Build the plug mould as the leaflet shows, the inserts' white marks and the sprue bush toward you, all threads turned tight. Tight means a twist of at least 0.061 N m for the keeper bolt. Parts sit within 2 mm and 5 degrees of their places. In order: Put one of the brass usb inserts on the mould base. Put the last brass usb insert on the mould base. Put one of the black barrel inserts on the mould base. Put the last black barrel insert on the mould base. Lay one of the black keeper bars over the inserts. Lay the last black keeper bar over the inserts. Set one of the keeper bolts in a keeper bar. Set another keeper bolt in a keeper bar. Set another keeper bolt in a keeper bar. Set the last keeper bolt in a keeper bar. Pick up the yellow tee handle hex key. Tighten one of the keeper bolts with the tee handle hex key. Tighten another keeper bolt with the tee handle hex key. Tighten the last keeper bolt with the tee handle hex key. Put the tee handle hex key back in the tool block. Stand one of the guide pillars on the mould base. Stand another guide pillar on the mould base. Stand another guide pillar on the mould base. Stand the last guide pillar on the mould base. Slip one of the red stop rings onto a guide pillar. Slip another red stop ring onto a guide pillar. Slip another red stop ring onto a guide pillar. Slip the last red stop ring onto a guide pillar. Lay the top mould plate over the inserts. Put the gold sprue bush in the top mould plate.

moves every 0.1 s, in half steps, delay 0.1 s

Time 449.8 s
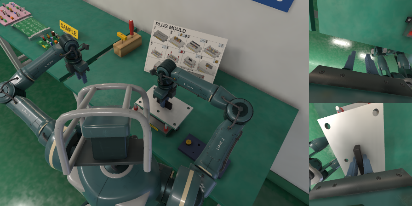C552 R507694403501600499562500579016e567644359 L413691435500600500579500438030e360661388

R425504491e451492525
R443516490500502500500e464500521
R466528495e481508514
R486530497e493512509
R498520498e500508504
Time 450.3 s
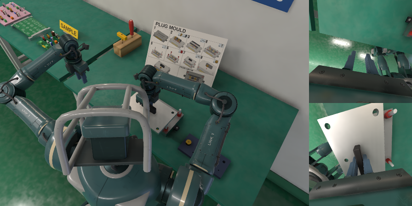C552 R494701401501600500563500578016e559645364 L413691435500600500579500438030e360661388

R500506500e502504500
R500496500
hold
hold
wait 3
R513494513
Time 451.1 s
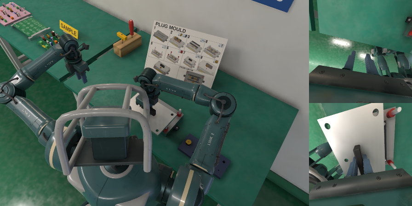C552 R494703401501600500563500578016e559646364 L413691435500600500579500438030e360662388

R525496529
R535498537
R536500540
R536500540502500500500
R531500533
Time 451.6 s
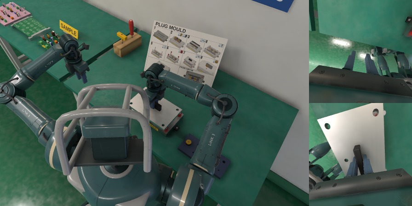C552 R503704411500600500563500578016e562649364 L413691435500600500579500438030e360662388

R518504520
R507508509
R502504502
R500496500
hold
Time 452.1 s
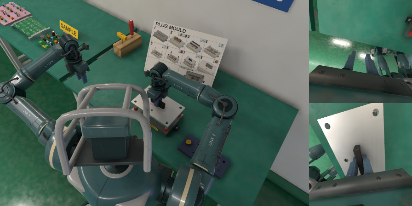C552 R506707414500600500563500578016e562651365 L413691435500600500579500438030e360662388

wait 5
R498494498
R498498498
R500502498
R500504500
R500502500
hold
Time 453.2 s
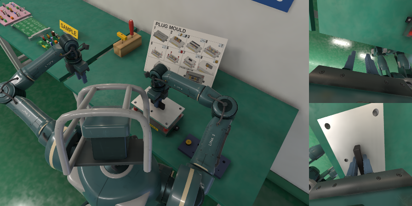C552 R506709414500600500563500578016e562652365 L413691435500600500579500438030e360662388

hold
hold
R500506500
R500518500
R500520498
R498514498
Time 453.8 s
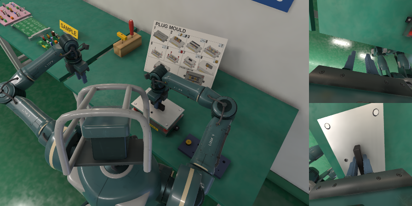C552 R506713414500600500563499578016e563654366 L413691435500600500579500438030e360662388

R498510498e500504502
R500506500e500498500
Re500494498
hold
hold
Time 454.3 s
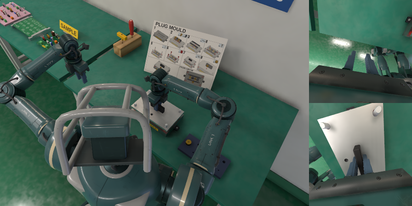C552 R505715414500600500563500578016e563654366 L412691435500600500579500438030e360661388

hold
R500494500
R502490500
hold
hold
R500496500
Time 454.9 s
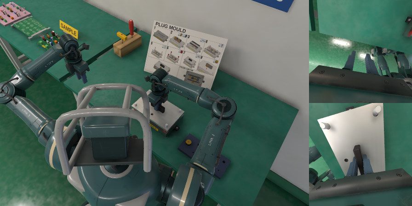C552 R506715414500600500563500578016e563654366 L413691435500600500579500438030e360661388

R500500500
R500500500
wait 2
R500502500500500500510
R500498500500500500508
hold
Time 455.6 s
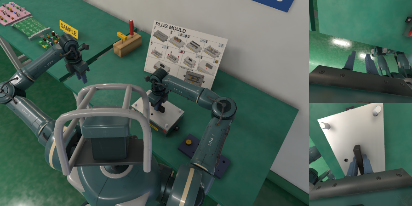C552 R506715414500600500563500578021e563654366 L412691435500600500579500438030e360661388

hold
hold
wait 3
R500480500
R502458498500500500514
R514446483
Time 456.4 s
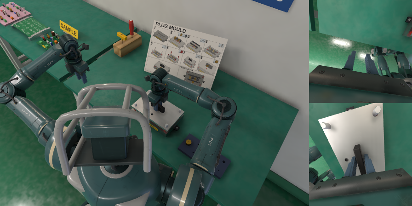C552 R506712414500600500563500578024e563652365 L412691435500600500579500438030e360661388

R532446463
R552468439
R568492420
R575504413
R577504411e578502417
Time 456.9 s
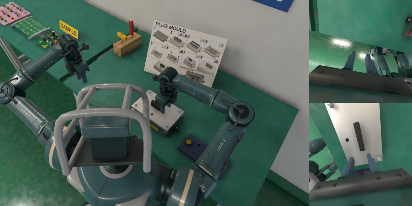C552 R519704399500600501563499578038e580649350 L412691435501600500579500438030e360661388

R575504413e571504410
R573508413e565512408
R561518426
R552528439
R534542459
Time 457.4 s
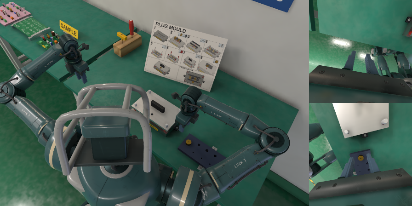C552 R538707377500600501563499578038e597653327 L413691435501600500579500438030e360661388

R520550476
R509544489498500500500
R502532496
R500516498
hold
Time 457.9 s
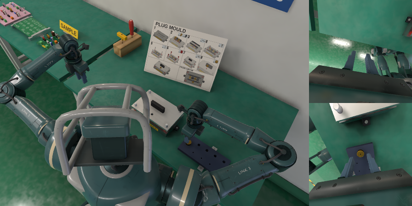C552 R542717372500600500563500578038e600658324 L412691435500600500579500438030e360661388

hold
hold
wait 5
R502502502
hold
hold
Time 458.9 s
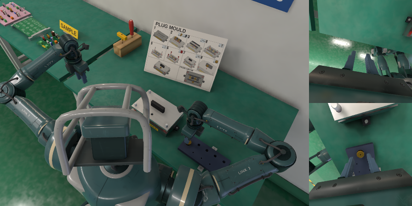C552 R542718372500600500563500578038e600658324 L412691435500600500579500438030e360661388

hold
R500522498
R502542498
R502544500
R500536500e502508502
R500520500
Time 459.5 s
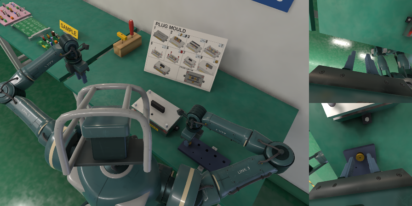C552 R542726372500600500563500578038e600662325 L413691435500600500579500438030e360662388

hold
R500500500
R500500500500500500462
hold
hold
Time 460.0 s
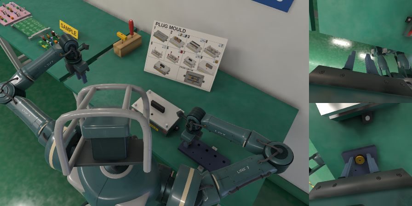C552 R543727372500600500563500578028e600662325 L412691435500600500579500438030e360662388

hold
hold
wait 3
R500478502
R498450504
R484422517
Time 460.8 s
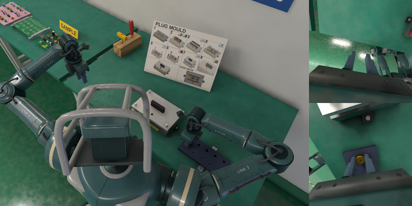C552 R542724372500600500563500578025e600660325 L413691435500600500579500438030e360662388

R463410529
R437424548e455450568
R415450566e437456592
R405468573500500502500e424466597
R400478575
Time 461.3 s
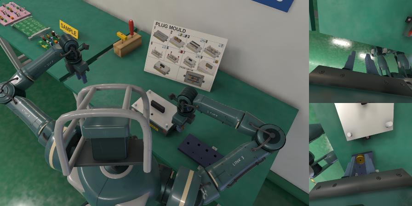C552 R527705385500600500563500578025e585648344 L412691435500600500579500438030e360661388

R404482575
R409486570
R426504555
R448524541
R474534524
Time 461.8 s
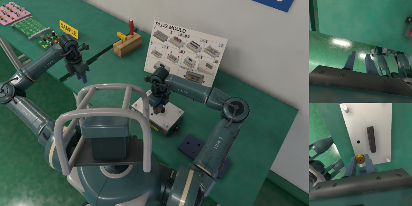C552 R503703402499600499563501578025e565647362 L412691435500600500579500438030e360661388

R491532507
R500520502
hold
hold
hold
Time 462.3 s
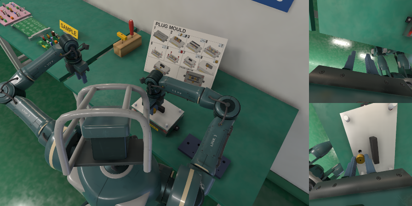C552 R500708404499600500563501578025e564650364 L412691435500600500579500438030e360661388

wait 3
R496510504
R491520507
R491522507
R496516504
R498510500
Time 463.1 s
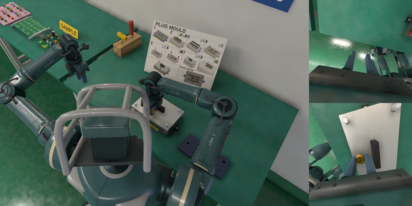C552 R499713405499600500563501578025e562652365 L412691435500600500579500438030e360661388

hold
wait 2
R500502502
R500506502
R500510500
R500510500
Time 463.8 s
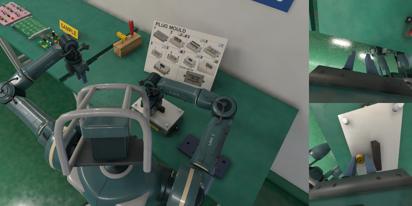C552 R499714405499600500563501578025e562653365 L412691435500600500579500438030e360661388

R500510500
R500510500
R500508500
hold
hold
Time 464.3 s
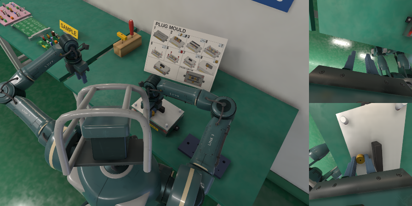C552 R499716405499600500563501578025e562654366 L412691435500600500579500438030e360661388

R500502500500500500510
R500500500500500500509
hold
hold
hold
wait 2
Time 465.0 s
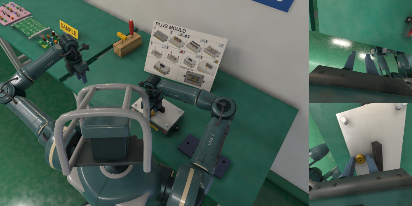C552 R499716405499600500563501578034e562654366 L412691435500600500579500438030e360661388

R500476500e499480494
R502448498
R508416497
R521396492
R544394482
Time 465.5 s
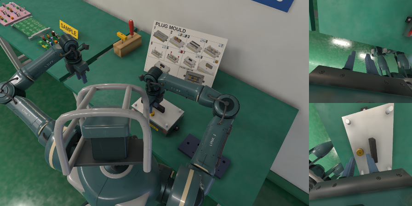C552 R501699404499600500563501578034e563645362 L412691435500600500579500438030e360661388

R565404470
R588430458
R603458452
R614484447
R616502445e578518415
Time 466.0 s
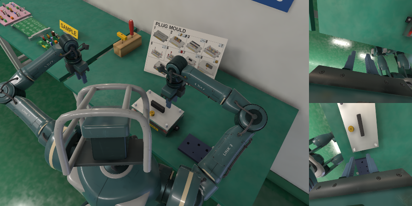C552 R526682393499600501563500578034e582642344 L412691435501600500579500438030e360661388

R616510445e571524410
R616512445e563532410
R616514447e555538409
R616514447e545540408
R618514445e537544407
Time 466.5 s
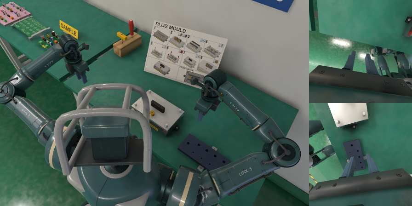C552 R558685378499600501563500578034e599651318 L412691435501600500579500438030e360662388

R618512445498500498500e526540412
R616512447e518536415
R611512448
R601512453
R582510462
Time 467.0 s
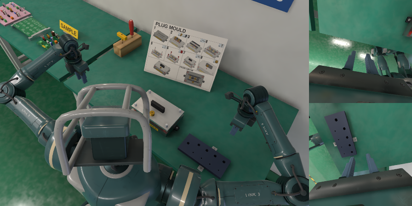C552 R589689364499600500563500578034e604661296 L413691435501600500579500438030e360661388

R559506473
R538504484
R519502492
hold
hold
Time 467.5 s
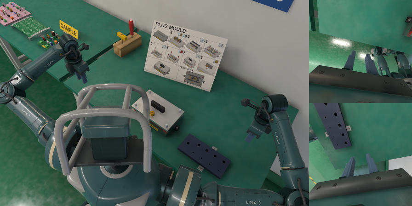C552 R598689360500600500563500578034e604664291 L412691435500600500579500438030e360661388

hold
hold
hold
hold
hold
